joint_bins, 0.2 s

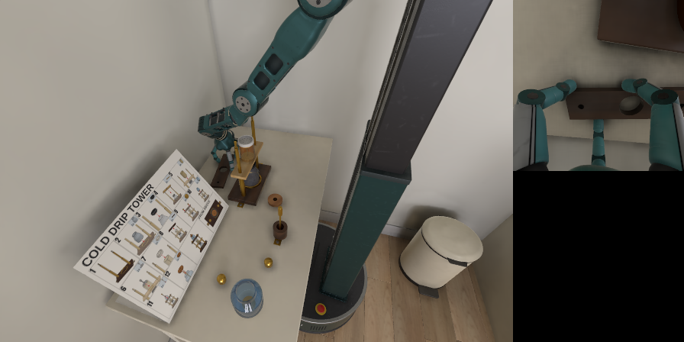R joints 7 30 31 -41 -75 -63, 467 -117 735, 0 1 -100, 31 95 0, 80, tips 0 -47 153, 43 25 153, -42 24 152. Torso joints 768. Base. Camera -15 586 1474, 31 -64 -70, -92 -38 -7

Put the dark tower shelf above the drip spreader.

128 129 127 128 128 128 133 128 125 127 127 127 128 127 129 129 128 128 128 128
